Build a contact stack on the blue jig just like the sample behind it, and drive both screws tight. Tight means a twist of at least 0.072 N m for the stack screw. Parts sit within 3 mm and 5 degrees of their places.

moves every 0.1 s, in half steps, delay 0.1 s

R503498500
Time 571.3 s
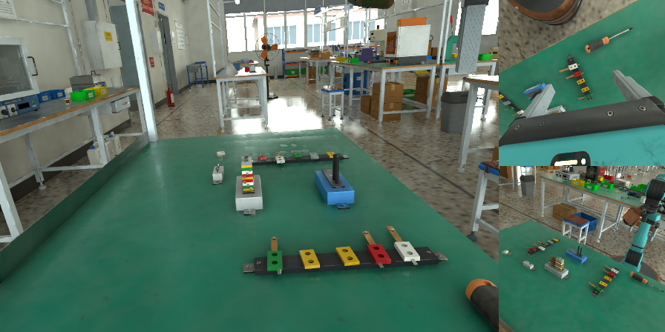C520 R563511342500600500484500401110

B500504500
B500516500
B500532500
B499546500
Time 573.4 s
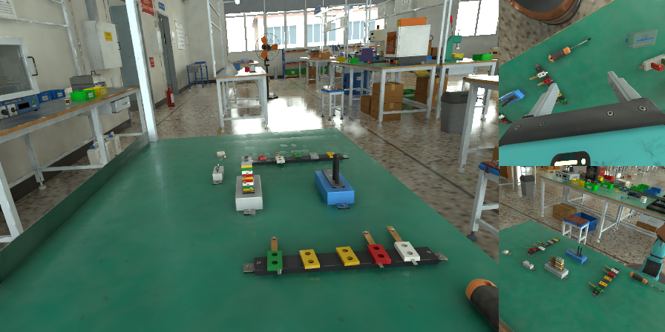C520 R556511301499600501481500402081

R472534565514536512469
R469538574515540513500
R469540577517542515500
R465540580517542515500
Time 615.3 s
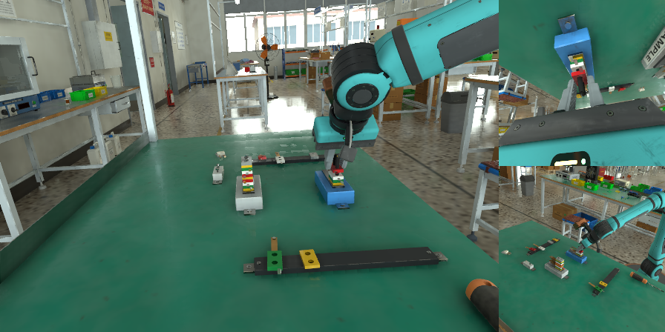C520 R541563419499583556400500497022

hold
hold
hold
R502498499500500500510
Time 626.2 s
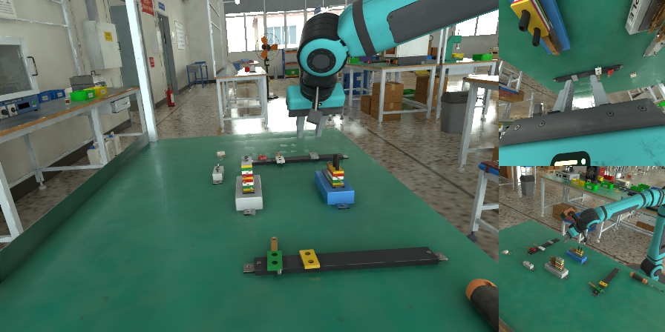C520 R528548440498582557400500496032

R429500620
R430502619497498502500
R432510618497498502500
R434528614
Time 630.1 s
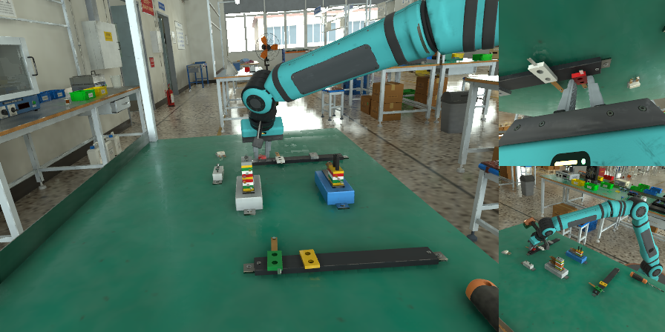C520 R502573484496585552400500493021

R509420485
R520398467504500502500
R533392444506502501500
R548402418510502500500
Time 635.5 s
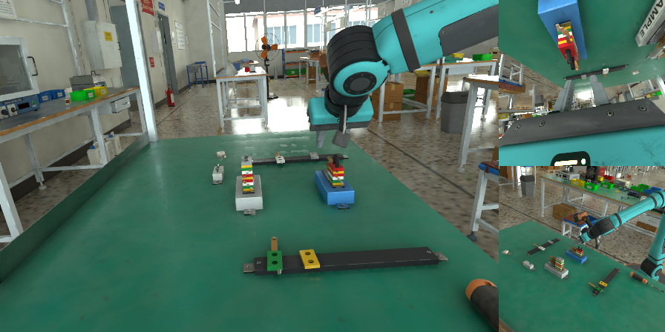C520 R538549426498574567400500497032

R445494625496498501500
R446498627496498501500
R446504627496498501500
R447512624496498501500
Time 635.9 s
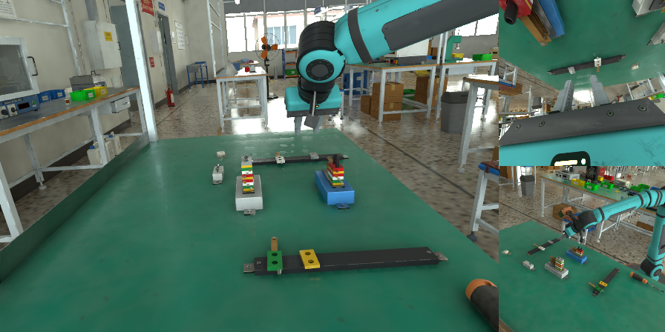C520 R528548447498577564400501496032

R449528617496496501500
R451550611496496501500
R458568590496496501500
R470578563496498501500
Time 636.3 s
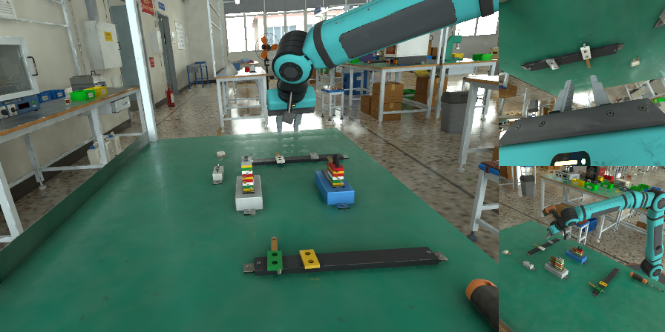C520 R519553468497579561400500495032

R484570535
R495550514
R500530503
hold
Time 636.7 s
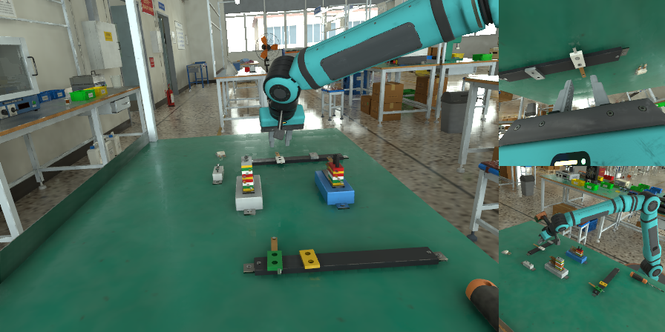C520 R515565477497580560400500494032

hold
hold
R502498499
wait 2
R500512497
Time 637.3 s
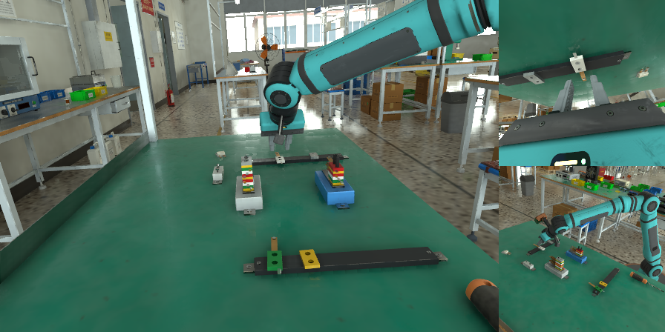C520 R515567477496580560400500494032

R502526496
R502536496500498500500
R500532497
R500522497
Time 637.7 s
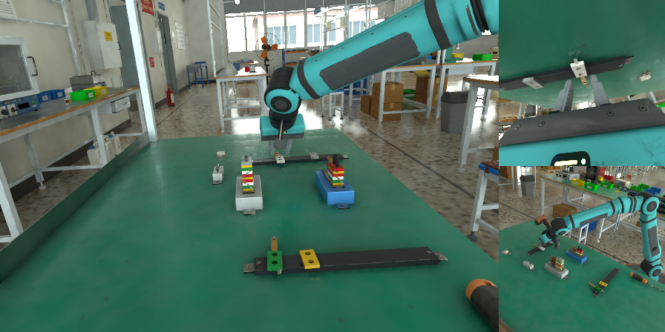C520 R515572477496580560400500493032

R500514497
hold
hold
R502498499
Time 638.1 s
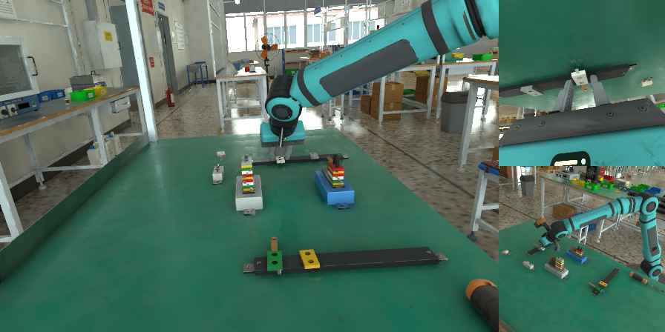C520 R515574476496580560400500493033

hold
hold
R502498499500500500484
hold
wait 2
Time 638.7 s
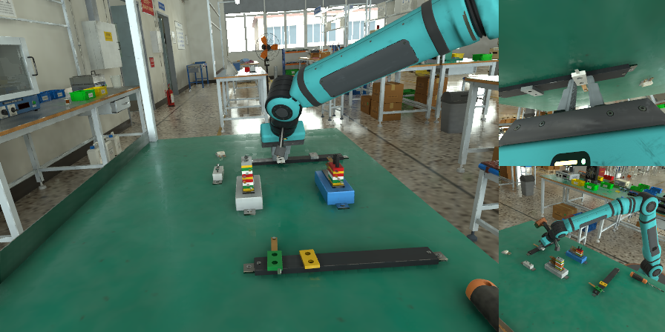C520 R515574477496580560400500493022

R502492499
R502480499500500500493
R502458496
R505430491501500502504
R512408476501502502500
R520392454
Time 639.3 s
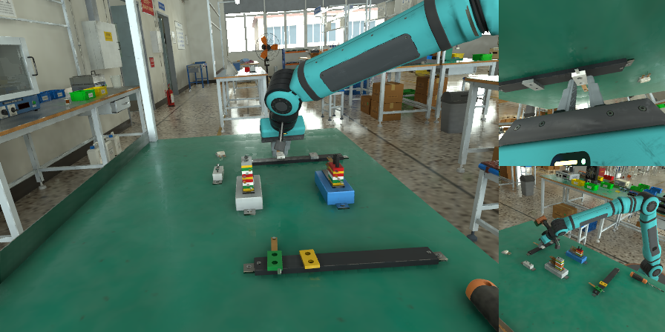C520 R515568476496580560400500493021

R532394427500502500500
R542412404500502500500
R552436387
R556460376499504498500
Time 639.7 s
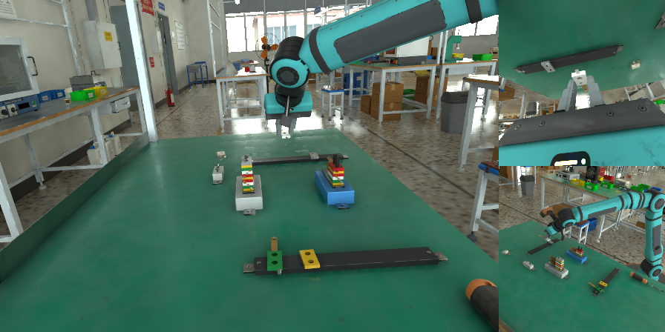C520 R520553466496580560400500494021

R560478371
R561490370499504498500
R561496370
R560498368500502500500
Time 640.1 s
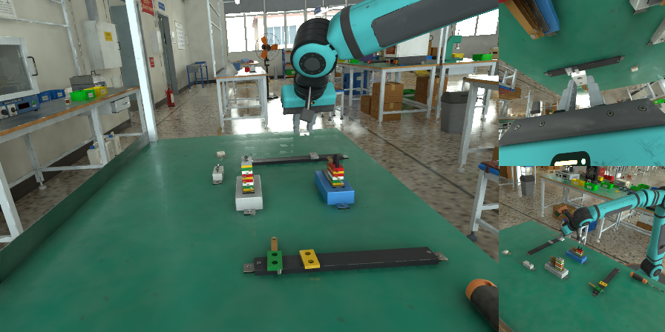C520 R529548445497580560400500496021

R556500379
R546504396
R534508423
R521512451
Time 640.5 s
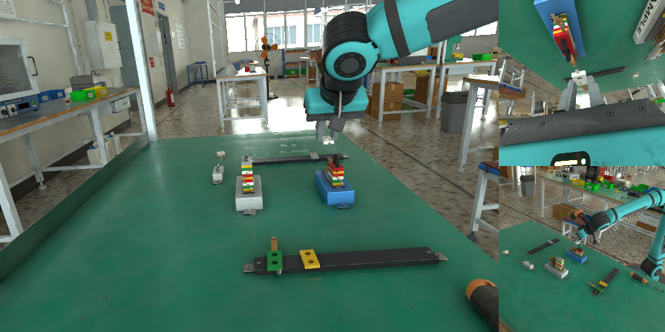C520 R539548423498580561400500497021

R513510475
R505504491
hold
hold
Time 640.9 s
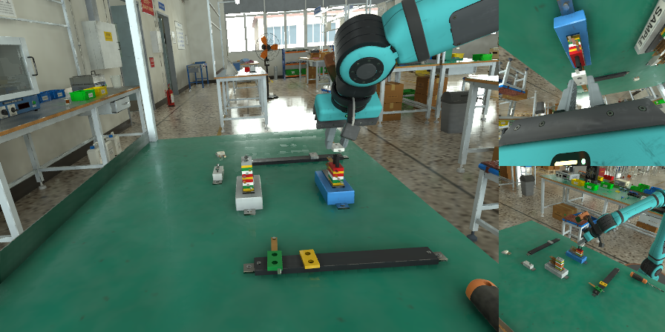C520 R541550419498580560400500497021

R502508499
R502514499
R502518499
R500514497
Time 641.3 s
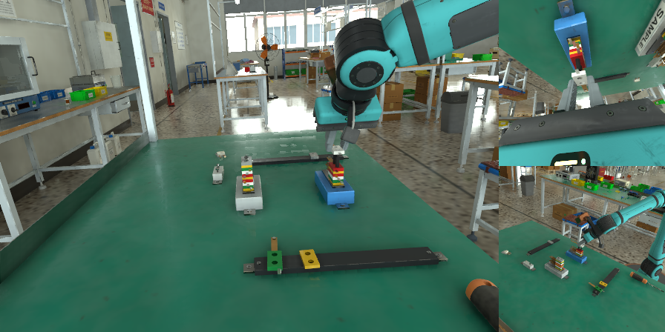C520 R541552419498580560400500497021

R500512497
R500512497
R502520499
R502528499
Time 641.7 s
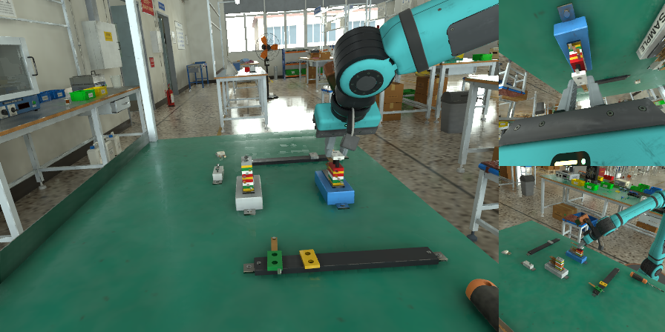C520 R541555419498580560400500497021

R502528499
R502518499
R502508499
hold
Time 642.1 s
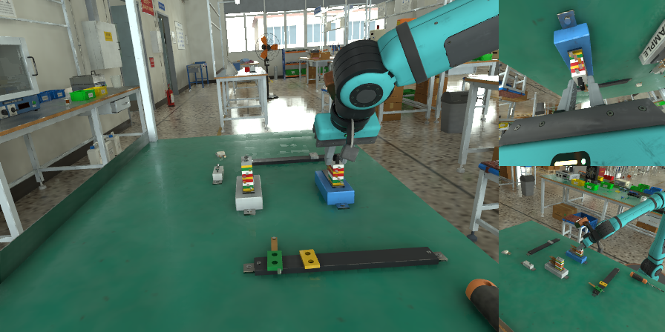C520 R541559419498580560400500497021

hold
R502500499500502500511
hold
hold
hold
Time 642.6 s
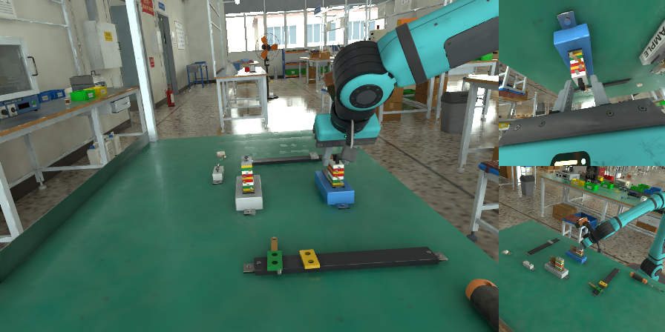C520 R541559419498580560400500497032

R502490499
R502476499
R496458488
R485440471
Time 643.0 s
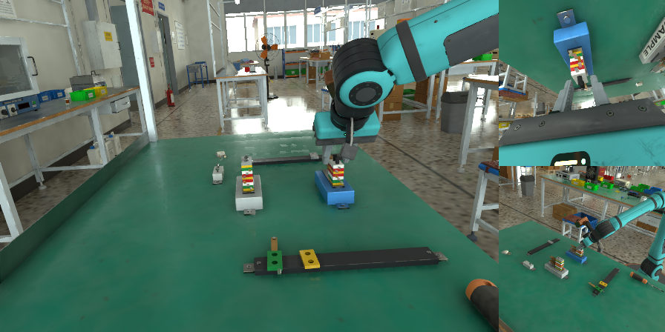C520 R541558419498580560400500497032

R470438445
R453450420
R442470401
R434486392497502500500
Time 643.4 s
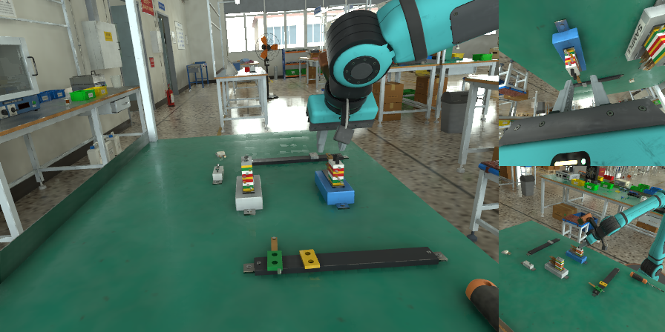C520 R535549409498580560400500497032

R433494387497504500500
R432498386
R432500386498504501500
R432502386498504501500
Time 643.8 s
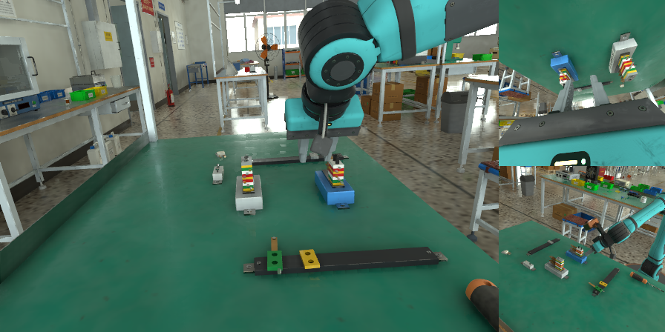C520 R524548391500580560400500499032

R433508387497506500500
R435516389
R438534394496504501500
R443554403497504502500
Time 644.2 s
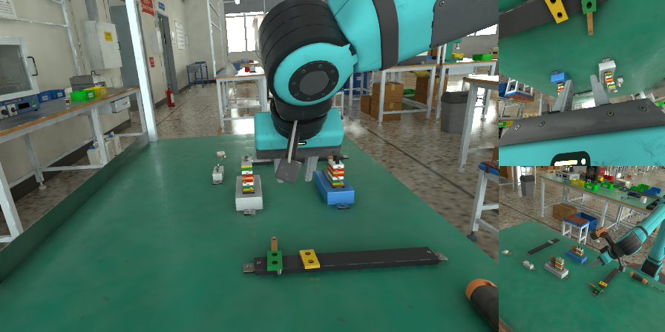C520 R512550372501581559400500502032

R455570421496504501500
R469578446497504500500
R484568469
R495550486
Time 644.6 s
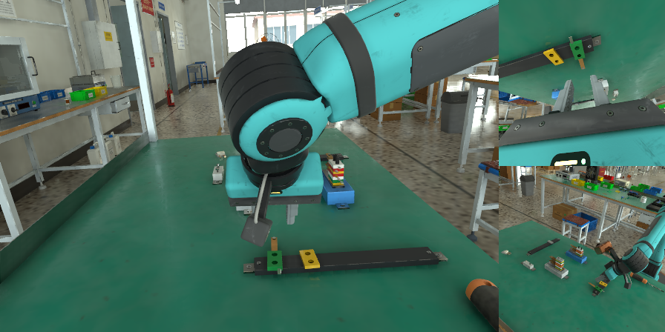C520 R504561359503582558400500504032

R499530496
hold
R500504500
hold
